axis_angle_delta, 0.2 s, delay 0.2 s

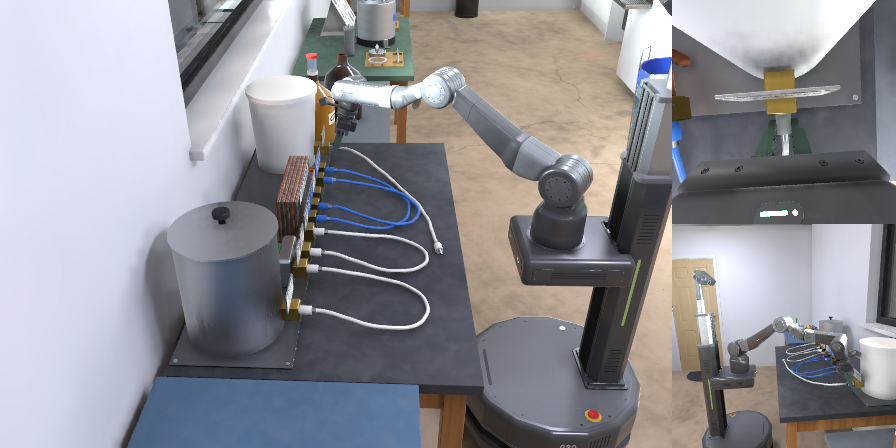R 722 -447 61, 31 1 -95, 0 -100 -1, 19. Base. Camera 561 1605 1020, 7 -85 -53, -100 -6 -3

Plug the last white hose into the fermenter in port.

position: -0.3 -0.1 -0.1; rotation: -0.28 -0.96 -0.09 2.0; gripper: 0.0
base: 0.1 0.0 0.1
